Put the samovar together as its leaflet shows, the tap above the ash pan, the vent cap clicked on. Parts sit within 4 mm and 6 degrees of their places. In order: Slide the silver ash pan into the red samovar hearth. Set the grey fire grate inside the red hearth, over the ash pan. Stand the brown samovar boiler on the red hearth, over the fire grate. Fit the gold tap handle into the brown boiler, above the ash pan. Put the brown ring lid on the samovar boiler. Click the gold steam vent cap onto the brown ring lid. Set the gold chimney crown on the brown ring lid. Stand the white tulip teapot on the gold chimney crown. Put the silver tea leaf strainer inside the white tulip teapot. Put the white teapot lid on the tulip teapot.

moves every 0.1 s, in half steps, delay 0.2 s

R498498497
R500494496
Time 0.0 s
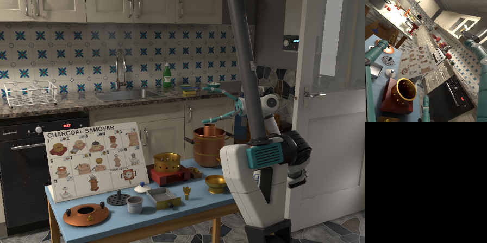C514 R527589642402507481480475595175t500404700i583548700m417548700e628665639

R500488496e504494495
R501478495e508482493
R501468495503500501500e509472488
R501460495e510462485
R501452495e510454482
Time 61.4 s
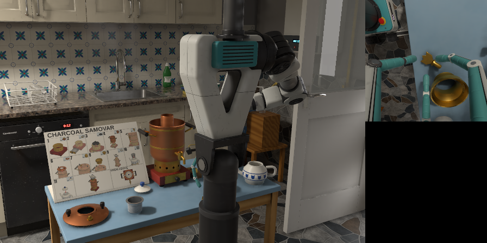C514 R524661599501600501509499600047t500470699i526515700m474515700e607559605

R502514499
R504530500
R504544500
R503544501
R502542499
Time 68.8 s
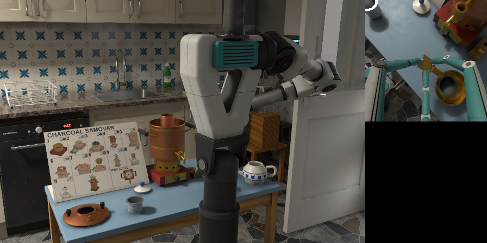C514 R518645606451585521566520573024t500481699i517509698m484508699e633544592

R490472506491528538500
R491470508489526537500t500505498i496496499m506497498
R490472506489526537500
R490476503491520531500e519496477
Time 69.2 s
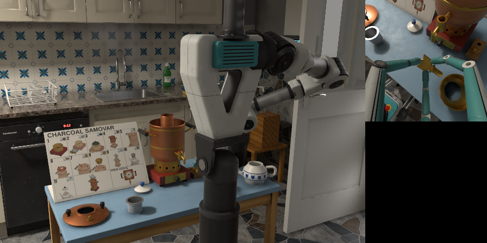C514 R516640608438574526571538560024t500481699i517509698m484508699e637540589

R491480501493516523500t500503500i493498499m506497499e521510469
R493484500494512518500t500502501i495499499m504499500e521522462
R494486501496512516500t500496503i501503502m497503503e524526458
Rt500500502i500501502m499501503e518518468
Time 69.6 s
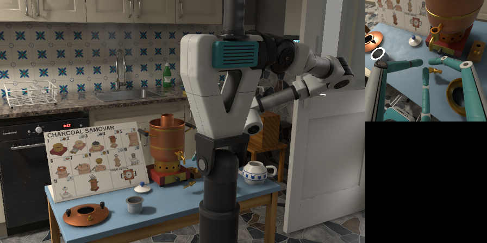C514 R514635609429564530569553549011t500486697i511505697m491504697e640540585

Rt500502501i500500502m500500502
R498496501t500505500i497498500m504498500
Rt500505500i496498500m505497500
Rt500505500i496498500m504497500
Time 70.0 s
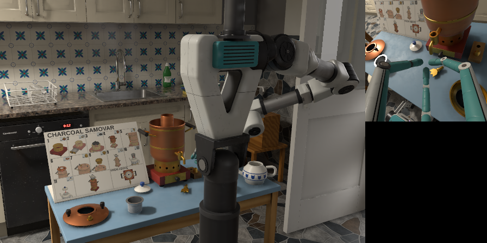C514 R513634610427560532568558545011t500487699i510506699m491505700e643544580

Rt500496500i504503500m494503500
Rt500489500i511506500m487507500
Rt500488500i511506500m487508500
Rt500493500
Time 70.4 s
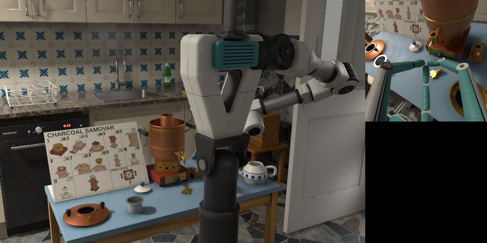C514 R513634610427560532568558545009t500488699i509506699m491505700e643544580

hold
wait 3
R498508497505500492500t500504500i497498500m504498500
R496518498509502483500t500505500i496498500m505497500e496532489
R495532499513502471500i496498500e491558482
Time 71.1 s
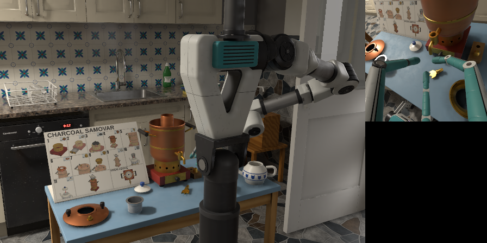C514 R513634610427560532568558545031t500478700i518511699m481511700e643544580

R496540500516502465500t500507498i492495497m509495497e484576477
R495546503516500460500t500501500i499499500m501499500e474580483
R494546506512500458500
R491546508509500457500
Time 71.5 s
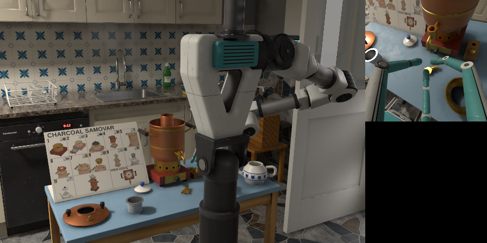C514 R514639610435567537575546548018t500484699i513508699m487508699e641553577

R488546512506498456500
R484546517503496458500
R481544523500496465500
R476540531499498475500
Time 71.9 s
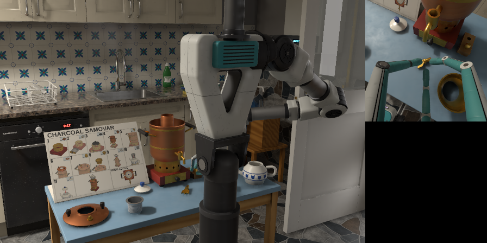C514 R514648612453578541583523551019t500484699i514508699m487508700e633567576

R474536542
R466532556500500496500
R460530562
R463530555
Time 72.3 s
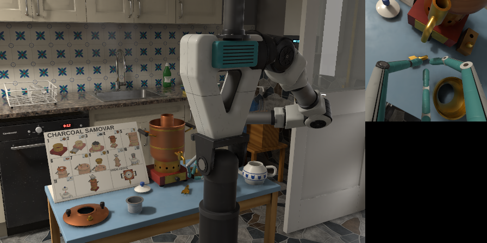C514 R511656618466585541585509552019t500484699i514508699m487508700e623577579

R473530540
R485520521
hold
hold
